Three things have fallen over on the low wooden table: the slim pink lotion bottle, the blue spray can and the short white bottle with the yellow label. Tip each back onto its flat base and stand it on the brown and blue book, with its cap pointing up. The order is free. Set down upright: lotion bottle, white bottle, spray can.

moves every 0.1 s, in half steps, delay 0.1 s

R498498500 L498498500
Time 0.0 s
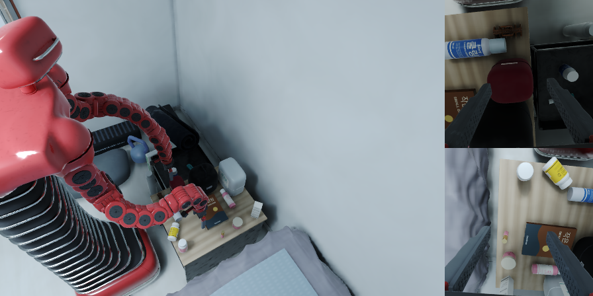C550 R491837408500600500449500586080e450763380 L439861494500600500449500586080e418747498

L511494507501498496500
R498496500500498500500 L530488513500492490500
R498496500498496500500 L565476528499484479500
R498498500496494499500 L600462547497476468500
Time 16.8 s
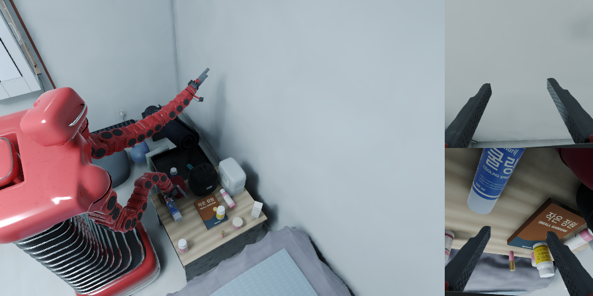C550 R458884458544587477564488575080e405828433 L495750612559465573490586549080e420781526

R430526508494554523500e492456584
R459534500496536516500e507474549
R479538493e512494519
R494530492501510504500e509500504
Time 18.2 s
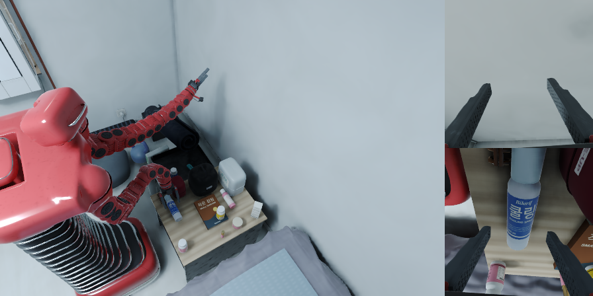C550 R446893459522591464586500551080e404823444 L494750612559465573490586549080e420781526

hold
hold
R506518493
R512540486500498500500
R516564477
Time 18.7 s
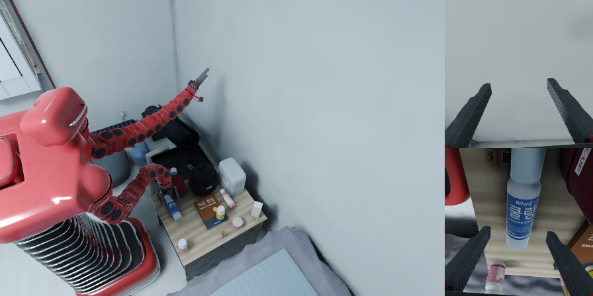C550 R447893459522591464586500551080e404823443 L494750612559465573490586549080e420781526

R516576475
R510568476
R508548483
R502526490
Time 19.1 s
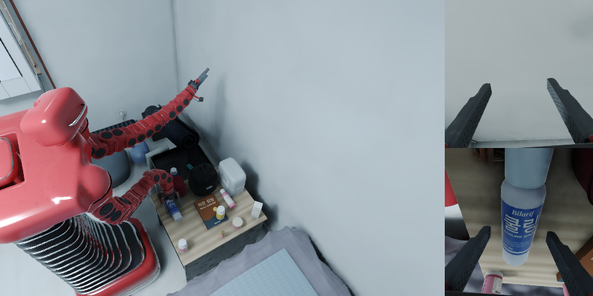C550 R450905455522590463586500551080e409827441 L495750612559465573490586549080e420781526

R501510496
hold
R500500498502500500460
R500498498500500500460
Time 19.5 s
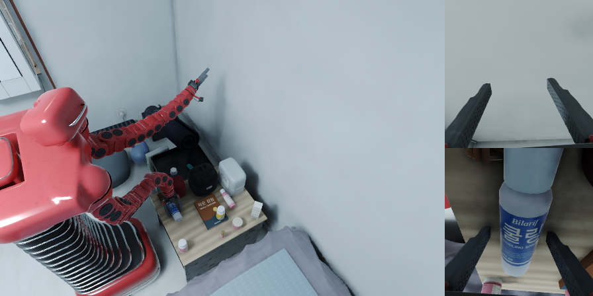C550 R450908454522591463586500552080e409829440 L494750612559465573490586549080e420781526

R500498498500500500460
R500498500500500500460
R500498500500500500460
R500498500500500500460
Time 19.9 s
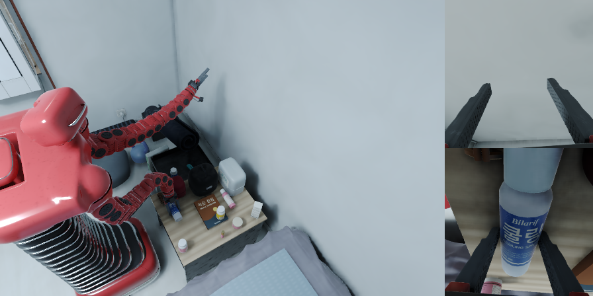C550 R450908454522591463586500552047e409829440 L494750612559465573490586549080e420781526

R500498500502500499490
R500498500502500499490
R500498500500500500490
R500498500500500500500
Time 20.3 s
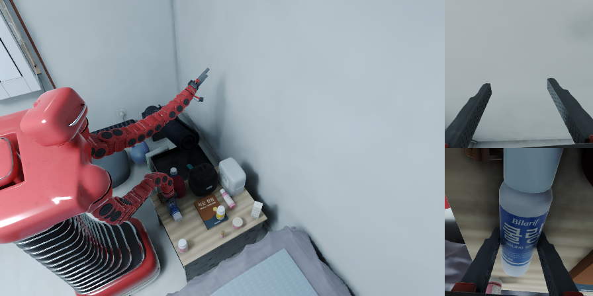C550 R450908454522591464586500551047e409829440 L494750612559465573490586549080e420781526

hold
hold
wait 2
R500486498
R500470498
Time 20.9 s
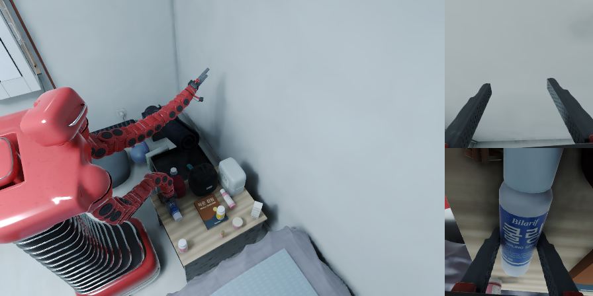C550 R450908454522591464586500552047e409829440 L494750612559465573490586549080e420781526

R500438498
R500408498
R500378500503504495500e460458511
R502358500509508490500e444440519
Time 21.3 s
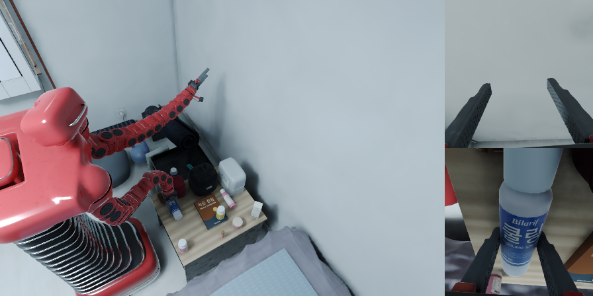C550 R450898454522591465586499552047e405826439 L495750612559465573490586549080e420781526

R506342501521516480500e424420523
R514336501531526475500e417402521
R529338493543534469500e423400510
R547350485552540465500e443412498
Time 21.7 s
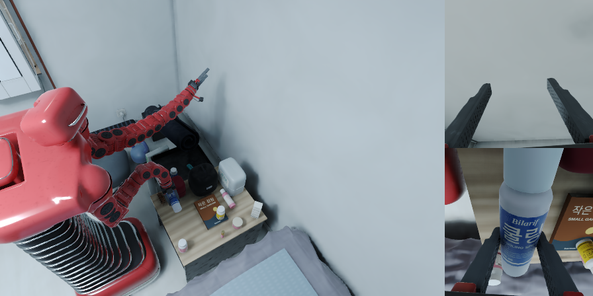C550 R451876456528593475588486545047e395816441 L494750613559465573490586549080e420781526

R578374476560544465500
R607398468566546465500e509466473
R635428463569544470500e547490468
R652452459573542472500e574508460
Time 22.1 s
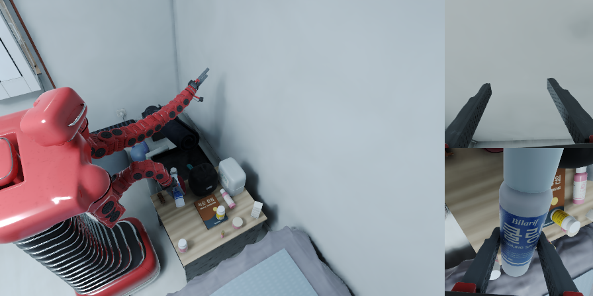C550 R465853453543590501590457509047e390803438 L495750612559465573490586549080e420781526

R661476457573538479500e596524452
R661494455577536482500e606544437
R644514459579532487500e599558425
R626530465581530489500e584570420
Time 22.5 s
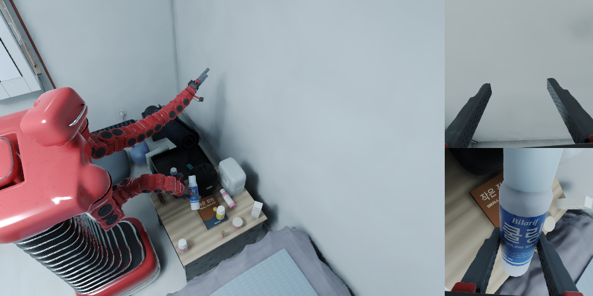C550 R487850448553582522584452476047e403806433 L495750612559465573490586549080e420781526

R595554474583528496500e560586414
R570576484584526500500e541604409
R541602492585522504500e524612409
R521620497582516510500e517608416
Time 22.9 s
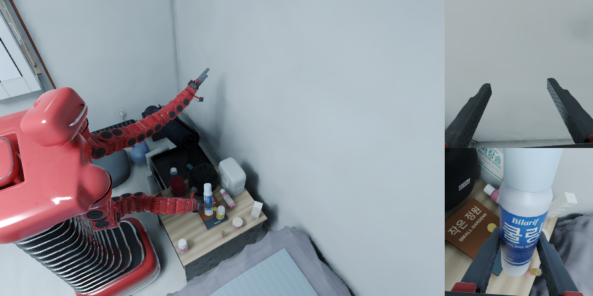C550 R508860444562561549575470441047e416824416 L495750612559465573490586549080e420781526

R507624496570514509500e514596425
R502614490548510508500e515576438
R498596489527506507500e514554452
R497570489511504505500
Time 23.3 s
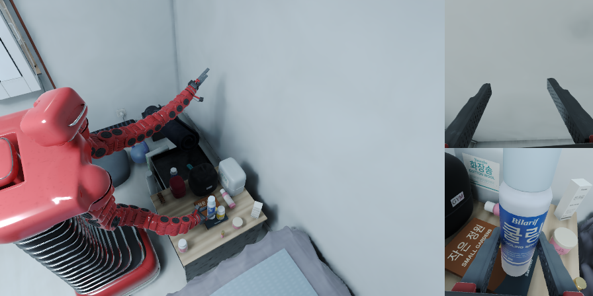C550 R510877444563544564572495431047e418835407 L495750612559465573490586549080e420781526

R495544495
R495522497
hold
hold
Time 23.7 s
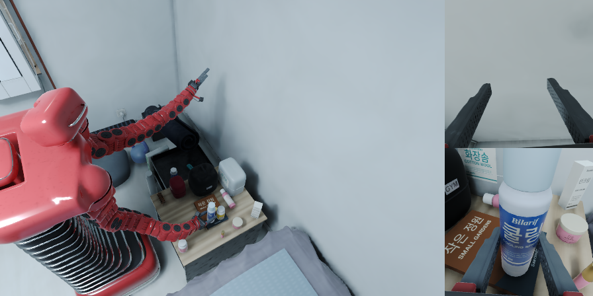C550 R510887443564542565571500430047e420840403 L495750612559465573490586549080e420781526

hold
R500506500
R500512500
R500516498
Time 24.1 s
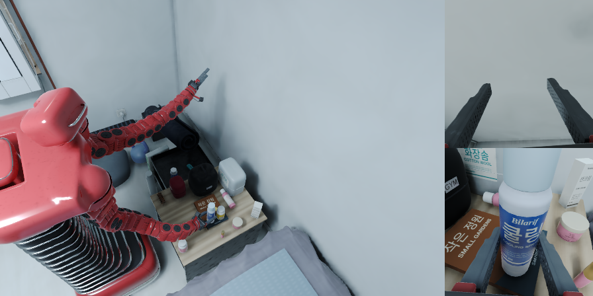C550 R510888443564542565571500430047e420840402 L495750612559465573490586549080e420781526

R499512498
R498508500
R498504501500500500513
hold
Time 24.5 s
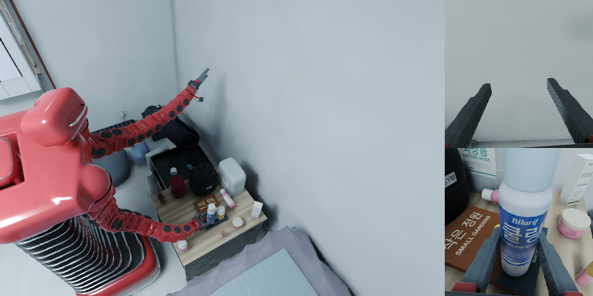C550 R510890443564542564571500430047e420841402 L495750612559465573490586549080e420781526

hold
hold
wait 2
R486484488500500500520 L489486502503498497500
R475464475 L478472505508494494500
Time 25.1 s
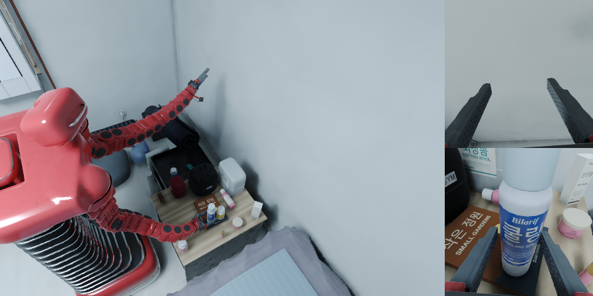C550 R510890443564542564571500430060e420841402 L495750612559465573490586549080e420781526

R460428463 L456448510514490487500
R456394454499500498500 L437426513521484482500
R464366462493496496500 L418410515527480476500
R475350475485494494500 L408402513531478475500
